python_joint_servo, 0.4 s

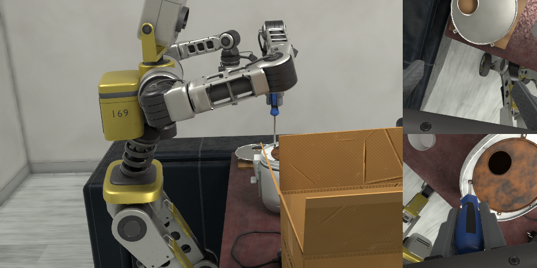R joints 103 9 -82 92 -76 99 -147, 378 34 320, -2 1 -100, 79 -61 -2, 24. L joints 132 98 -120 128 93 -103 31, 287 391 241, 0 0 -100, 0 -100 0, 110. Torso joints 396. Base. Camera 97 -1621 817, 3 94 -33, 100 -6 -7
right.servo_j([1.791, 0.157, -1.431, 1.612, -1.326, 1.721, -2.568])
right.gripper.move(0.024)
left.servo_j([2.310, 1.718, -2.098, 2.231, 1.619, -1.794, 0.547])
left.gripper.move(0.110)
torso.move(0.396)
base.move(0.000, 0.000, 0.000)

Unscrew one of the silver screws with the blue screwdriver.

right.servo_j([1.831, 0.159, -1.469, 1.600, -1.285, 1.691, -1.911])
right.gripper.move(0.000)
